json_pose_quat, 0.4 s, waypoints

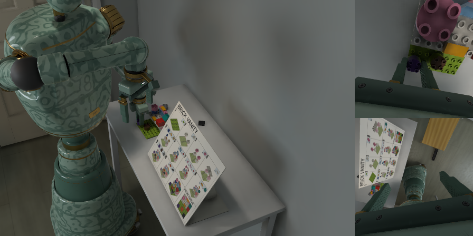R 464 -103 512, 0 0 -100, 0 -100 0, 110. L 128 299 30, 0 0 -100, 89 -47 0, 30. Base. Camera 1122 -869 1302, -43 64 -63, 83 56 2
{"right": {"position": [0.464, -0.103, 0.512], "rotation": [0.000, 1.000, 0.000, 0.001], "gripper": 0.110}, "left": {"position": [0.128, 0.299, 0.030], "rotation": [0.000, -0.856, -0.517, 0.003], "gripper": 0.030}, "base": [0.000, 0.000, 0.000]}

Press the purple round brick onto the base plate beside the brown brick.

{"right": {"position": [0.465, -0.103, 0.512]}, "left": {"position": [0.127, 0.299, 0.020], "rotation": [0.000, -0.856, -0.517, 0.005], "gripper": 0.020}}
